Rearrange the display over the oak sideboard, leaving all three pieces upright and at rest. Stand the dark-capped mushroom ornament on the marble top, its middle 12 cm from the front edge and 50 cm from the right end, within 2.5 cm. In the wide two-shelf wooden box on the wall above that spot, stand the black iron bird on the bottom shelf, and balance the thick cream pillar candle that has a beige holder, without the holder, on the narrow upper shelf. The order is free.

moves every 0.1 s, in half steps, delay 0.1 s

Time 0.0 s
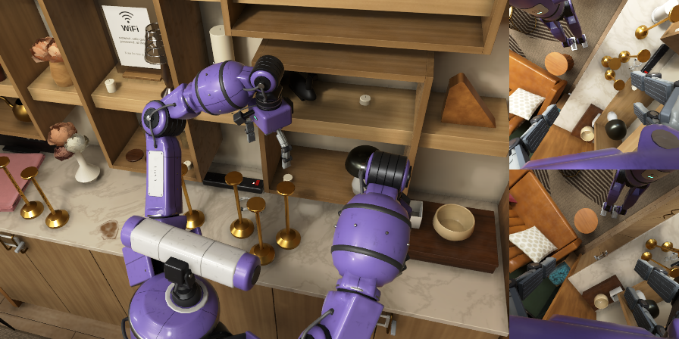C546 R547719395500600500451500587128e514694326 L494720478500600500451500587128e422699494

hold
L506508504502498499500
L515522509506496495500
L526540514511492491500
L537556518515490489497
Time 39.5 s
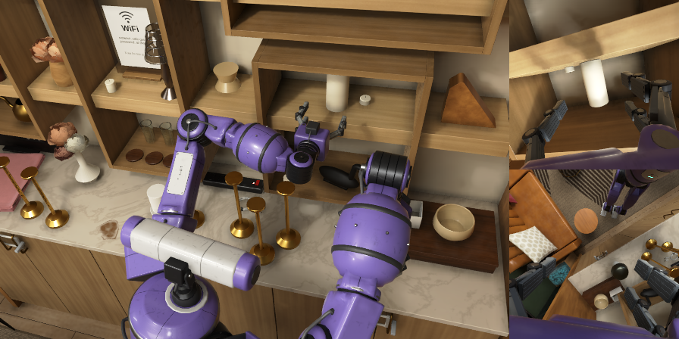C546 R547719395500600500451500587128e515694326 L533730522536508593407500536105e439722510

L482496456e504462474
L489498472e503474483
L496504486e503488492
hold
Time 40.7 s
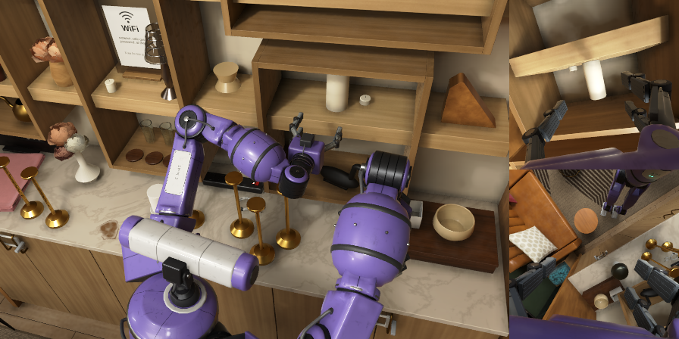C546 R547719395500600500451500587128e514694326 L529730512535508593407500535105e440713504

hold
hold
hold
hold
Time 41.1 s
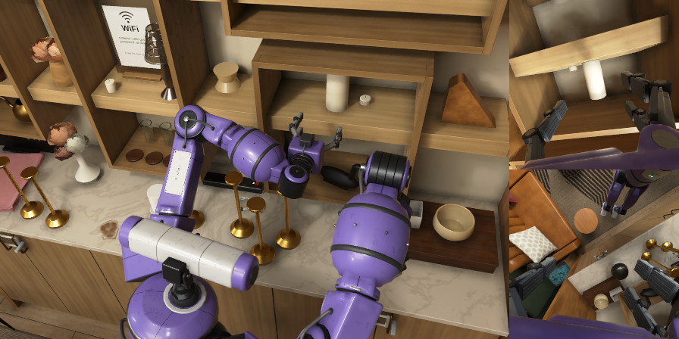C546 R547719395500600500451500587128e514694326 L528730511535508593407500535105e440713504

hold
hold
hold
hold
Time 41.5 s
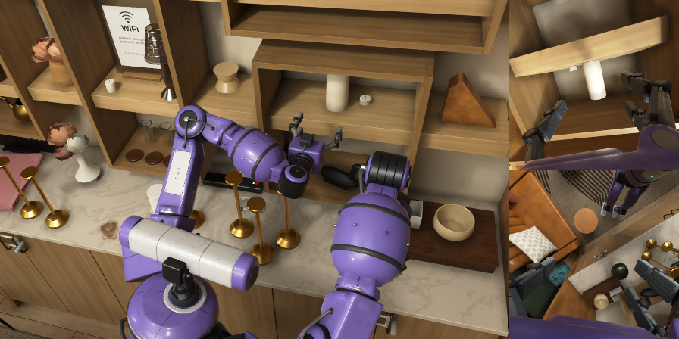C546 R547719395500600500451500587128e514694326 L528730512535508593407500535105e440713504

done
